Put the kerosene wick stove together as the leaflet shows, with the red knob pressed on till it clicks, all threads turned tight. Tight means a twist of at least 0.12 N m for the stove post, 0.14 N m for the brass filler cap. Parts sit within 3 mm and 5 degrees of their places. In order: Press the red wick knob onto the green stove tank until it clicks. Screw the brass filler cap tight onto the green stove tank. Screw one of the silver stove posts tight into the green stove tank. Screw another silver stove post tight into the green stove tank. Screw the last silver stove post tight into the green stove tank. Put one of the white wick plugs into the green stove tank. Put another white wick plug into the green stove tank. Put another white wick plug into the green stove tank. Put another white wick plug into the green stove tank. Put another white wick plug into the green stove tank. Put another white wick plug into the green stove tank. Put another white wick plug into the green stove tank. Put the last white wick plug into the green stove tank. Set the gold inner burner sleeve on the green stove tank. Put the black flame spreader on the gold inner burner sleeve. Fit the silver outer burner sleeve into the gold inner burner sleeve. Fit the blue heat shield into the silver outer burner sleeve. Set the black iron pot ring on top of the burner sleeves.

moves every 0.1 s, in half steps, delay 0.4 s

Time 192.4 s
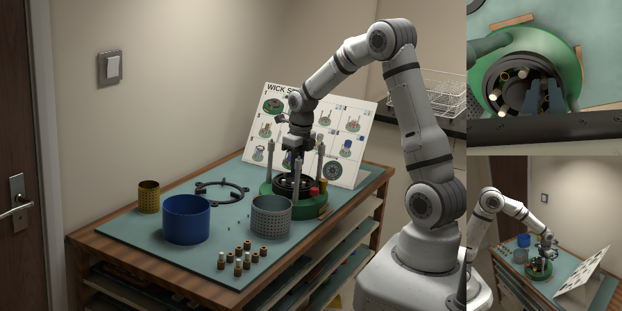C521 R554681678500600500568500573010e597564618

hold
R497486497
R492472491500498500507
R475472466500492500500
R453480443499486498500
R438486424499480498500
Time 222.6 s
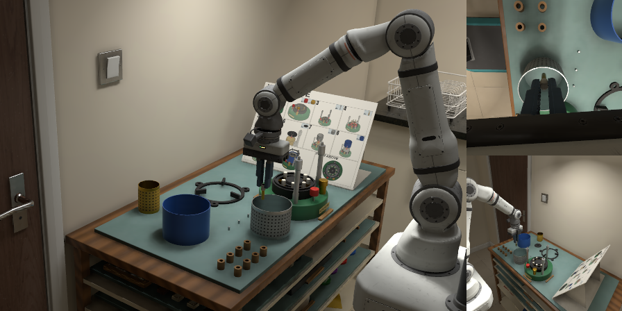C521 R526665618500600499410500543011e598555587

R534508607502456499497
R532512605502460499497
R532518598502466499497
R528524588502472499497
R518528560503482500497
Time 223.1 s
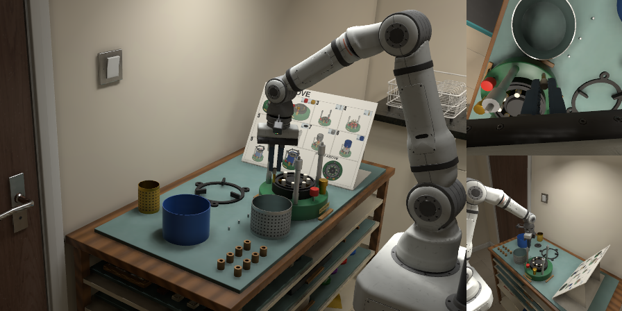C521 R535665647499600499400499498011e598557597

R508528532501490502497
R505516509500496500497
R501504502502498499497
R499500498502500499497
R499500498500500500497
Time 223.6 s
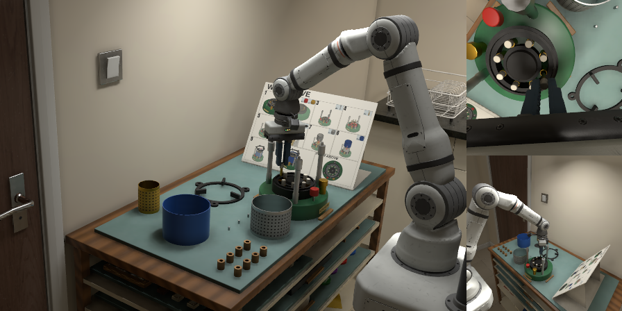C521 R542671669500600500404500473011e595562610

R500500500500500500497
R500500500500500500497
R497504497500500500497
R495508497500500500497
R496510498500500500497
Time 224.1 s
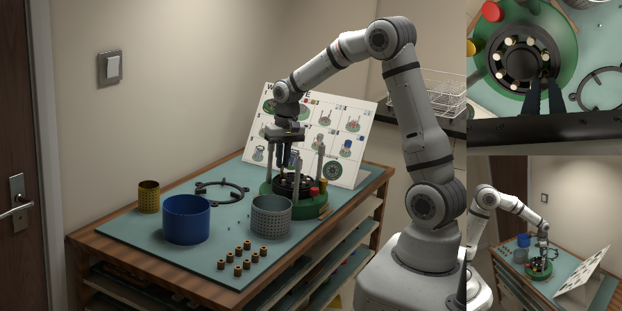C521 R542673670500600500404500471011e594562611

R500508500500500500497
R503508500500500500497
R502510499500500500497
R500510500500500500497
R500512500500500500497
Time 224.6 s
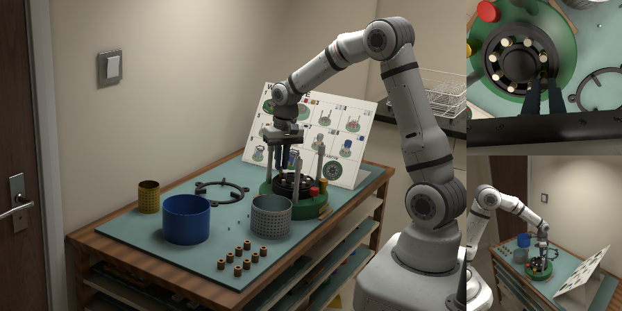C521 R541674669500600500404500471011e594563612

R500512500500500500497
R500514500500500500497
R500516500500500500497
R500516500
R500516500
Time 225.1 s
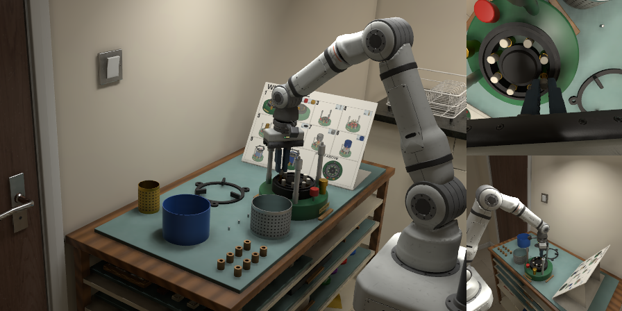C521 R542677669500600500404500471011e593563613

R500516500
R500516500
R500516500
R500516500
R500516500
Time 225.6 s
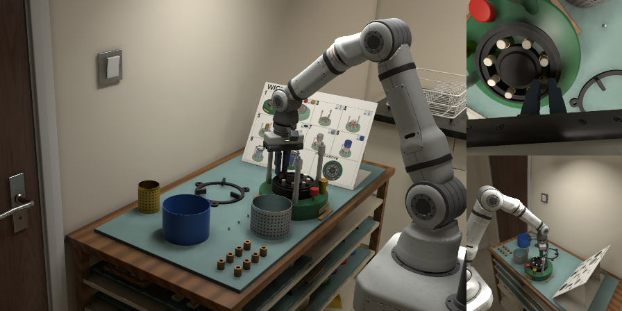C521 R542679669500600500404500471011e592564614

hold
R500500500
hold
hold
hold
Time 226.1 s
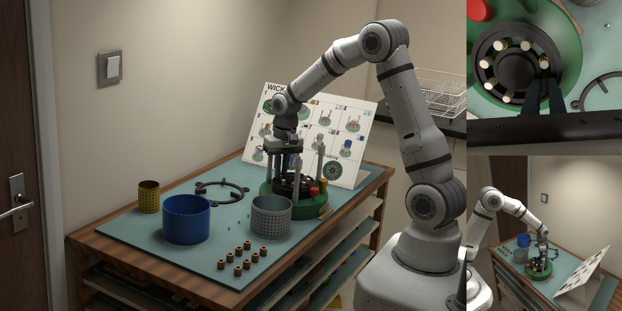C521 R542682669500600500404500471011e591565615

hold
hold
R500500500500500500510
R500500500500500500506
hold
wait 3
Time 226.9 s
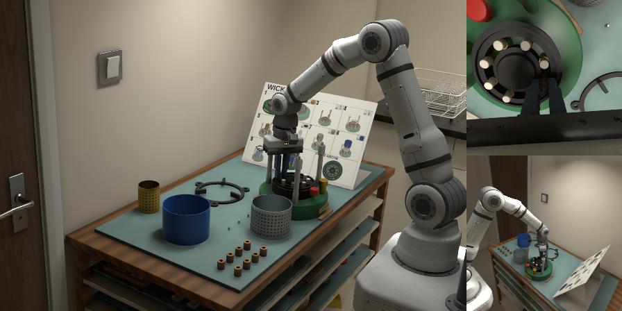C521 R542682669500600500404500471012e591565615

R497486500500502500500
R487474497498506501540
R457476492498520501540
R425484484497534500540
R403490479494550499540
R394492478494562499540
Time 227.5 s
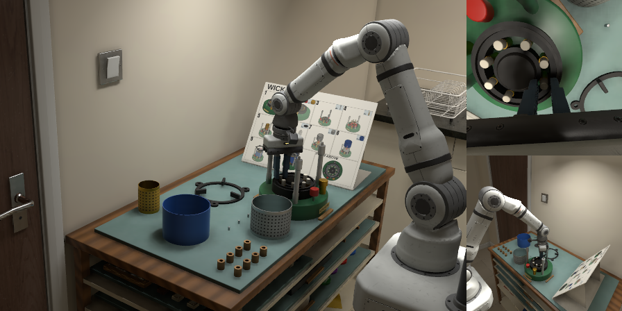C521 R541681669500600500404500472017e591565614

R391494478494572502535
R389498478493580504500
R390498479493584504500
R390498479494588505500
R389498478495590507500
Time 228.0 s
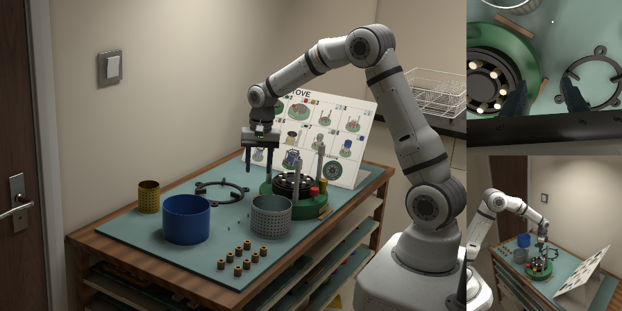C521 R521676665500600497400500508054e582569614

R389498478494588508500
R388500481496586508500
R389500482499584508500
R389500482499580508500
R391502484499574508500
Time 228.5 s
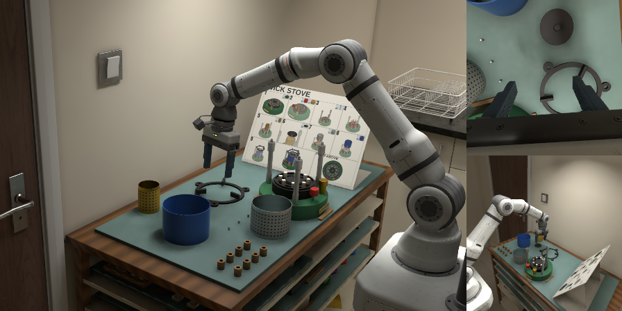C521 R491675659492599494437500577080e567580615

R396504484501562507500
R406506484502550506500
R433508488501534504500
R459510495501518504500
R482506500500508503500
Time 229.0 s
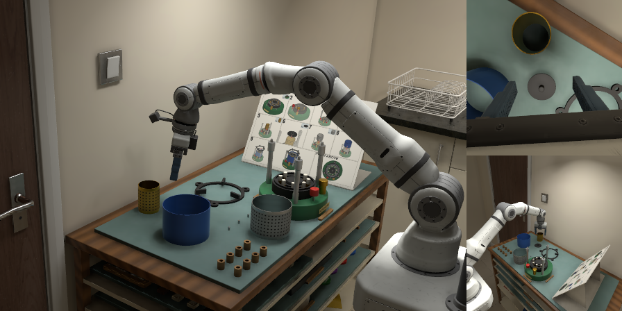C521 R460676653483599501508500600080e551594613

R494500499
hold
hold
hold
R502510499
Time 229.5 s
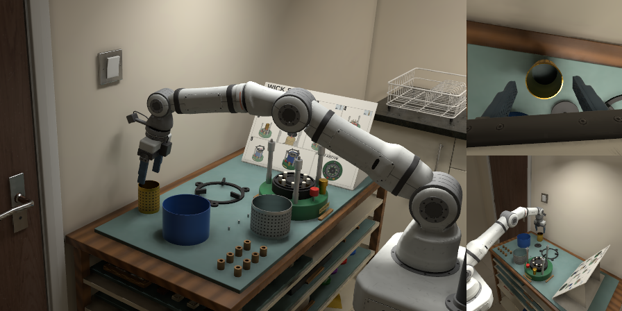C521 R444678650482598507535500594080e541610611

R502524499500498500500
R502538499
R501544502500498500500
R501536502
R500522500501500502478
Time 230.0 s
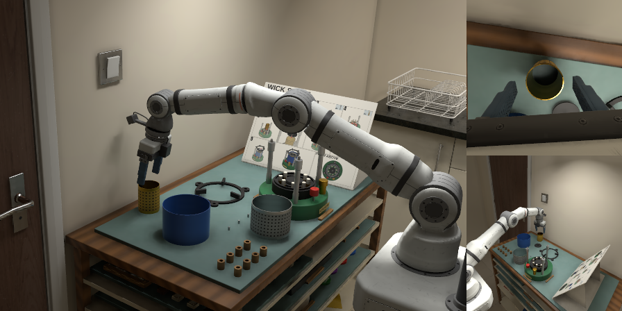C521 R444680650481598507535500594080e541610611

R502510499500502500500
R502502499500504500500
R500500500
hold
hold
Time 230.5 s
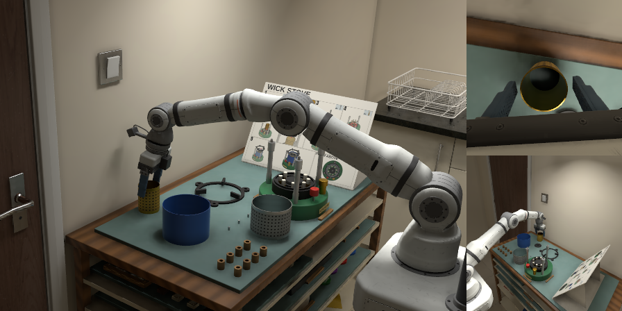C521 R444688650481598507535500594074e540612611

hold
R500498500500500500495
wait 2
R504480499
R513460500
R537442501
R561436502
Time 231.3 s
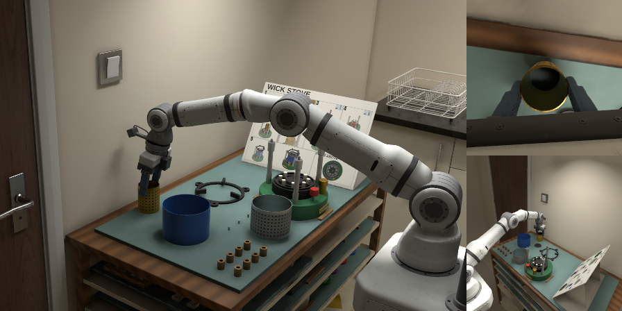C521 R444689650481598507536500593062e540612611

R581440501
R595454499
R602468501
R603476503
R605480502
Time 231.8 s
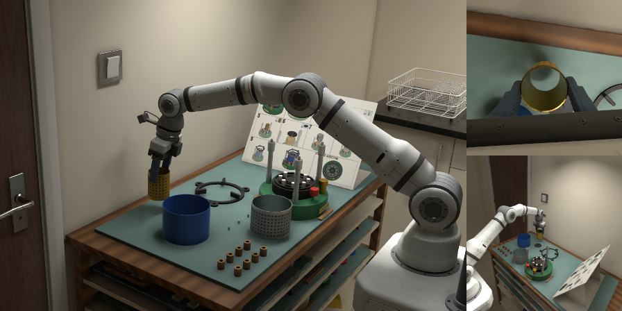C521 R454676651481598507536500593062e547599610

R605482502
R605482505
R603484509
R603484511
R604482513
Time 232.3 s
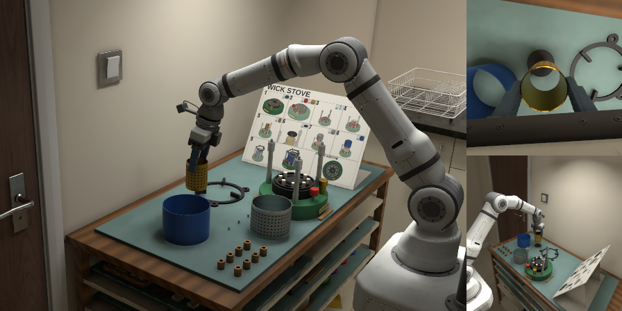C521 R482668651481598507536500593062e567576607

R602480517
R602480520
R600480524
R598480528
R598482531500498497500
